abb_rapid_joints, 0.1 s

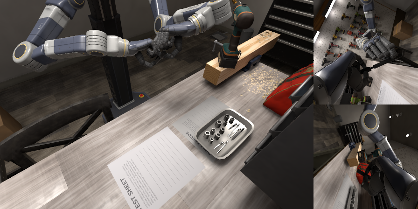R joints 62 59 -83 106 104 -44 -85, 488 -64 203, 59 42 -69, -20 90 38, 0, tips 17 37 106, 19 57 107, 6 45 63, -10 43 56, -22 42 51. L joints -20 68 19 49 54 -110 -105, 547 -99 270, 15 -62 -77, 65 65 -39, 0, tips 17 -36 105, 19 -55 108, 6 -44 64, -10 -41 58, -21 -41 52. Torso joints 599. Camera 917 -413 573, -52 42 -75, 62 78 0
T_ROB_R: MoveAbsJ [62.1,59.4,-83.0,106.0,104.4,-44.2,-84.7], vmax, fine, tool0;
T_ROB_R: g_MoveTo 0.0;
T_ROB_R: Set_thumb [17.3,36.5,106.2];
T_ROB_R: Set_index [18.5,57.0,107.2];
T_ROB_R: Set_middle [6.3,45.3,62.9];
T_ROB_R: Set_ring [-10.1,43.0,56.3];
T_ROB_R: Set_little [-21.5,41.6,51.3];
T_ROB_L: MoveAbsJ [-20.2,67.7,19.4,48.7,53.7,-110.1,-104.6], vmax, fine, tool0;
T_ROB_L: g_MoveTo 0.0;
T_ROB_L: Set_thumb [17.3,-35.6,105.3];
T_ROB_L: Set_index [19.1,-55.0,108.0];
T_ROB_L: Set_middle [6.3,-43.6,64.0];
T_ROB_L: Set_ring [-9.7,-40.8,57.7];
T_ROB_L: Set_little [-21.4,-40.7,52.3];
Set_torso [599.2];

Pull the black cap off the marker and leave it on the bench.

T_ROB_R: MoveAbsJ [62.8,58.7,-84.0,106.7,103.6,-43.7,-84.7], vmax, fine, tool0;
T_ROB_R: Set_thumb [20.4,58.5,90.3];
T_ROB_R: Set_index [23.6,36.9,92.1];
T_ROB_R: Set_middle [6.3,45.4,62.8];
T_ROB_R: Set_ring [-10.2,42.8,56.4];
T_ROB_R: Set_little [-21.1,41.5,51.2];
T_ROB_L: MoveAbsJ [-19.7,70.1,19.0,45.6,53.4,-109.4,-104.9], vmax, fine, tool0;
T_ROB_L: Set_thumb [20.6,-55.4,92.7];
T_ROB_L: Set_index [23.2,-34.0,91.9];
T_ROB_L: Set_middle [6.3,-44.7,63.2];
T_ROB_L: Set_ring [-9.7,-41.0,57.5];
T_ROB_L: Set_little [-21.4,-41.7,51.4];
